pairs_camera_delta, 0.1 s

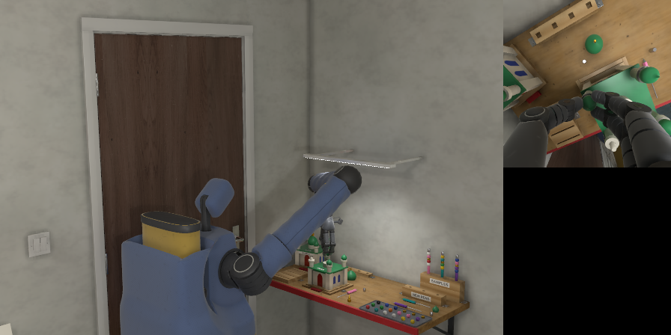R 367 409 3095, 1 99 16, 22 16 -96, 12, tips 0 -18 176, 15 16 177, -15 17 177. Base. Camera 1049, -1 -99 -16

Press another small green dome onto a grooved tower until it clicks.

position x=+0 y=+13 z=+2 rotation rx=-0.1 ry=-0.1 rz=+0.1 grip=-12 thumb thumb_x=+0 thumb_y=+32 thumb_z=-18 index index_x=+0 index_y=-24 index_z=-10 middle middle_x=+0 middle_y=-28 middle_z=-14 | base forward=+0 left=+0 turn_left=+0.0
